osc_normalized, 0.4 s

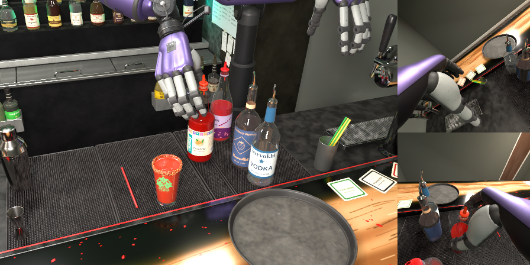R 648 -503 246, 27 39 -88, 85 -52 3, 117, tips 27 11 218, 37 154 219, 7 154 219, -22 153 212, -47 149 193. L 663 -41 427, 0 0 -100, -100 0 0, 168, tips 26 18 216, 37 -182 218, 7 -183 219, -22 -184 213, -49 -181 180. Camera 1722 -982 865, -77 34 -54, 37 93 5

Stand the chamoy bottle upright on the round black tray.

[-0.003, -0.003, -0.164, 0.365, -0.250, -0.081, -0.33, 0.001, 0.010, 0.000, 0.000, -0.016, 0.000, 0.000, -0.014, 0.000, 0.000, 0.000, 0.000, 0.000, -0.015, 0.005, -0.001, 0.000, 0.000, 0.000, 0.000, 0.000, -1.00, 0.000, 0.000, 0.000, 0.000, 0.000, 0.000, 0.000, 0.000, 0.000, 0.000, 0.000, 0.000, 0.000, 0.000, 0.000]
